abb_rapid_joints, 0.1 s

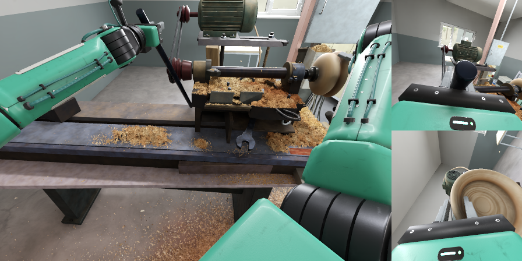R joints 151 62 96 59 124 98 -54, 301 -969 332, 98 -14 17, 9 -44 -89, 35. L joints 100 -14 -83 55 25 -13 -110, 694 -384 462, 52 -85 8, -85 -52 2, 23. Torso joints 597. Camera 115 -57 560, 59 -50 -63, -65 -76 0
T_ROB_R: MoveAbsJ [150.8,62.0,95.9,59.0,124.5,97.6,-53.6], vmax, fine, tool0;
T_ROB_R: g_MoveTo 35.1;
T_ROB_L: MoveAbsJ [99.6,-14.3,-82.7,55.3,25.0,-13.0,-110.3], vmax, fine, tool0;
T_ROB_L: g_MoveTo 22.6;
Set_torso [597.4];

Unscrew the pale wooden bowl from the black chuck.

T_ROB_R: MoveAbsJ [146.5,60.5,93.2,51.9,117.3,90.5,-34.0], vmax, fine, tool0;
T_ROB_R: g_MoveTo 46.1;
T_ROB_L: MoveAbsJ [101.8,-16.1,-86.8,51.9,29.5,-11.2,-110.3], vmax, fine, tool0;
T_ROB_L: g_MoveTo 0.0;
